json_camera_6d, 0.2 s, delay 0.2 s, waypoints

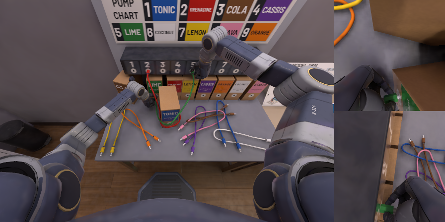R 150 -222 649, -53 -5 85, 70 53 47, 3, tips 11 35 123, 15 60 126, 7 45 63, -10 43 56, -22 42 51. L -81 -92 784, 67 -19 72, 51 -58 -63, 4, tips 11 -34 124, 16 -59 126, 6 -46 62, -10 -43 55, -22 -43 50. Base. Head 0 55. Camera 1443, 0 -58 -82
{"right": {"position": [0.150, -0.222, 0.649], "rotation": [0.474, -0.844, 0.251, 0.703, 0.534, 0.469], "gripper": 0.003, "thumb": [0.011, 0.035, 0.123], "index": [0.015, 0.060, 0.126], "middle": [0.007, 0.045, 0.063], "ring": [-0.010, 0.043, 0.056], "little": [-0.022, 0.042, 0.051]}, "left": {"position": [-0.081, -0.092, 0.784], "rotation": [-0.541, -0.791, 0.286, 0.515, -0.580, -0.631], "gripper": 0.004, "thumb": [0.011, -0.034, 0.124], "index": [0.016, -0.059, 0.126], "middle": [0.006, -0.046, 0.062], "ring": [-0.010, -0.043, 0.055], "little": [-0.022, -0.043, 0.050]}, "base": [0.000, 0.000, 0.000], "head": [0.000, 0.960]}

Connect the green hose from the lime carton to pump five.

{"right": {"position": [0.148, -0.235, 0.656], "rotation": [0.503, -0.826, 0.256, 0.697, 0.562, 0.445], "gripper": 0.000, "thumb": [0.018, 0.063, 0.110], "index": [0.022, 0.025, 0.109], "middle": [0.007, 0.045, 0.063], "ring": [-0.010, 0.043, 0.056], "little": [-0.021, 0.041, 0.052]}, "left": {"position": [-0.078, -0.112, 0.795], "rotation": [-0.582, -0.744, 0.330, 0.509, -0.649, -0.566], "gripper": 0.000, "thumb": [0.018, -0.064, 0.111], "index": [0.023, -0.026, 0.109], "middle": [0.006, -0.045, 0.063], "ring": [-0.010, -0.043, 0.055], "little": [-0.022, -0.042, 0.051]}, "base": [0.001, 0.000, 0.000], "head": [0.001, 0.958]}
